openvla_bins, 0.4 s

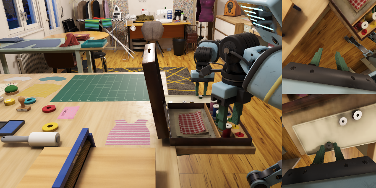R 311 -3 1223, 3 91 41, -100 1 7, 29. L 245 79 656, 3 91 40, 88 -22 43, 42. Base. Camera 523, -3 -92 -40

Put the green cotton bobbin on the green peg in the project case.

128 133 130 127 128 126 67 128 128 128 128 128 128 98 128 128 128
